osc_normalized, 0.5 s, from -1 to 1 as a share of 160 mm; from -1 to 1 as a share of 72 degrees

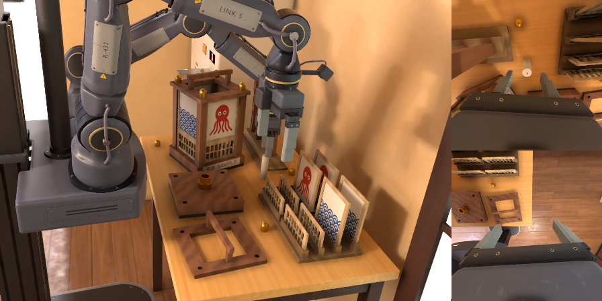R 381 -387 364, 0 0 -100, 0 -100 0, 110. L 589 64 111, -1 0 -100, -24 -97 0, 58. Base. Camera -10 -1144 756, 32 84 -44, 94 -32 6

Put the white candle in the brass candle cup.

[0.000, 0.000, 0.000, 0.000, 0.000, 0.000, -1.00, 0.003, 0.001, -0.178, 0.002, -0.009, -0.008, 0.23, 0.000, 0.000, 0.000]
